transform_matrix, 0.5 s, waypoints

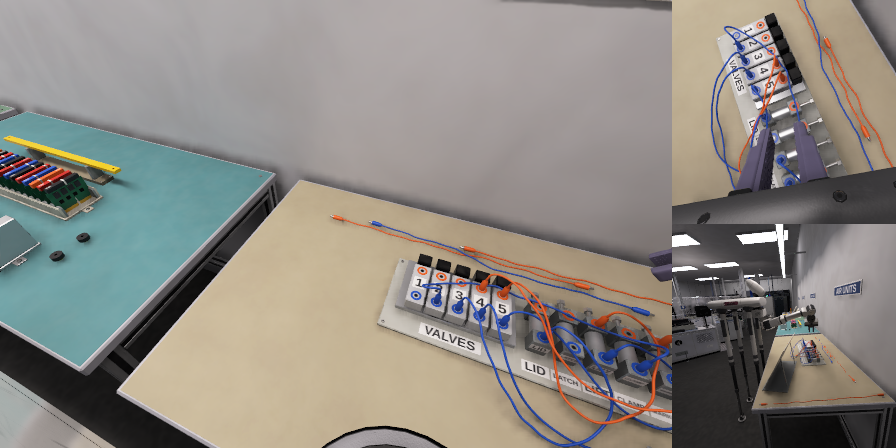R 686 -296 250, 9 54 -84, 99 -16 0, 21. Base. Camera 246 32 593, 67 29 -69, 39 -92 0
matrix: 0.136 0.986 0.092 0.686 0.828 -0.164 0.536 -0.296 0.544 0.003 -0.839 0.250; gripper: 0.021
base: 0.000 0.000 0.000

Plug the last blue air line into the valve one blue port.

matrix: 0.061 0.996 0.063 0.750 0.657 -0.088 0.749 -0.192 0.752 -0.004 -0.659 0.320
